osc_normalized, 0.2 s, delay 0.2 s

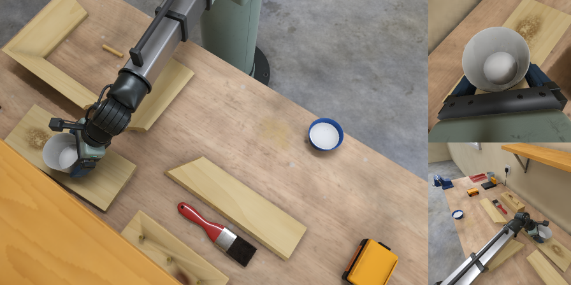R 115 -868 47, -44 -53 -72, -76 64 0, 94. Camera 581 -843 862, -22 25 -94, 81 58 -4

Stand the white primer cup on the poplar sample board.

[0.080, 0.097, 0.132, 0.000, 0.000, 0.000, -1.00]
